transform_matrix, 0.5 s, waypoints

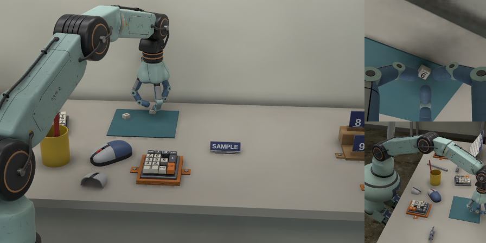R 615 -206 821, 0 1 -100, -9 -100 -1, 24, tips 0 -20 132, 18 10 133, -17 10 133. Base. Camera -994 -470 1592, 89 10 -45, 11 -99 0
matrix: 0.996 -0.094 -0.003 0.615 -0.094 -0.996 0.006 -0.206 -0.003 -0.005 -1.000 0.821; gripper: 0.024; thumb: 0.000 -0.020 0.132; index: 0.018 0.010 0.133; middle: -0.017 0.010 0.133
base: 0.000 0.000 0.000

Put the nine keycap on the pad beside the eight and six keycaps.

matrix: 0.996 -0.093 -0.002 0.615 -0.093 -0.996 0.004 -0.206 -0.002 -0.004 -1.000 0.809; thumb: 0.000 -0.021 0.132; index: 0.019 0.011 0.132
